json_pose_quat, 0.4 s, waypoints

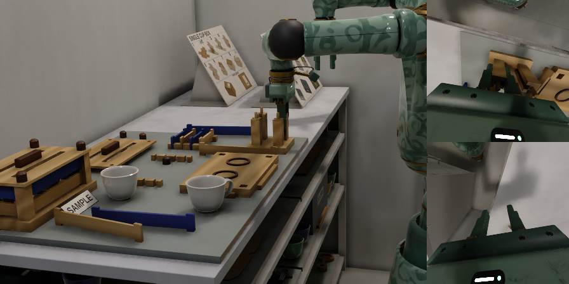R 400 -346 179, 0 0 -100, 87 50 0, 40. L 458 43 76, 0 -1 -100, 2 100 -1, 24. Base. Camera 97 1752 500, 30 -92 -26, -95 -30 -5
{"right": {"position": [0.400, -0.346, 0.179], "rotation": [0.001, -0.501, -0.866, 0.002], "gripper": 0.040}, "left": {"position": [0.458, 0.043, 0.076], "rotation": [0.000, -0.010, -1.000, 0.005], "gripper": 0.024}, "base": [0.000, 0.000, 0.000]}

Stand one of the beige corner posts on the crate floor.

{"left": {"position": [0.459, 0.045, 0.121], "gripper": 0.000}}
